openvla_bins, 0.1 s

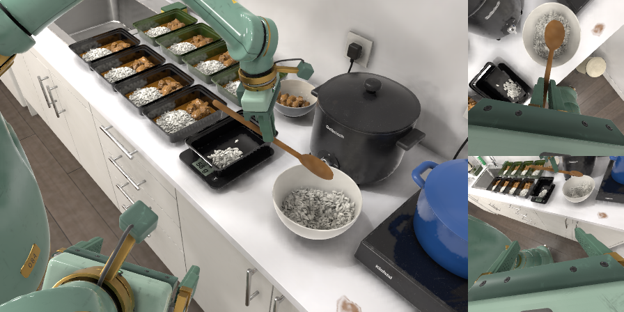R -106 123 489, 9 -3 100, 96 26 -8, 110. L 71 -47 857, 20 74 65, -28 67 -68, 10. Camera 814, 1 -72 -70

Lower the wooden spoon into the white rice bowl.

128 130 130 128 128 128 255 128 130 131 128 128 128 0
